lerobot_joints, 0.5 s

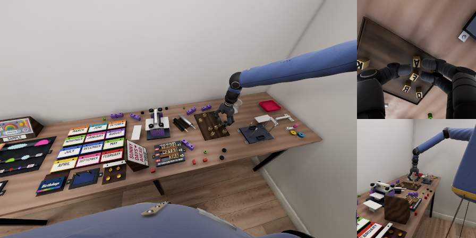R joints 106 29 -132 99 -54 8 -73, 780 -208 55, 0 0 -100, -64 -77 0, 18, tips 0 -21 158, 15 19 160, -15 19 160. Torso joints 808. Base. Camera 136 8 755, 66 12 -74, 18 -98 0
{"j1.pos": 105.7, "j2.pos": 29.5, "j3.pos": -132.5, "j4.pos": 99.1, "j5.pos": -54.1, "j6.pos": 8.1, "j7.pos": -72.9, "grip.pos": 12, "thumb_x.pos": 0.0, "thumb_y.pos": -21.2, "thumb_z.pos": 158.4, "index_x.pos": 15.2, "index_y.pos": 19.4, "index_z.pos": 160.3, "middle_x.pos": -15.2, "middle_y.pos": 19.4, "middle_z.pos": 160.3, "t1.pos": 808.0, "forward.pos": 0.0, "left.pos": 0.0, "turn_left.pos": 0.0}

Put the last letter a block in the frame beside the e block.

{"j1.pos": 101.4, "j2.pos": 30.7, "j3.pos": -128.6, "j4.pos": 97.8, "j5.pos": -56.7, "j6.pos": 4.7, "j7.pos": -76.9, "grip.pos": 12, "thumb_x.pos": 0.0, "thumb_y.pos": -21.7, "thumb_z.pos": 158.5, "index_x.pos": 15.2, "index_y.pos": 19.5, "index_z.pos": 160.2, "middle_x.pos": -15.2, "middle_y.pos": 19.5, "middle_z.pos": 160.2, "t1.pos": 808.4, "forward.pos": 0.0, "left.pos": 0.0, "turn_left.pos": 0.0}
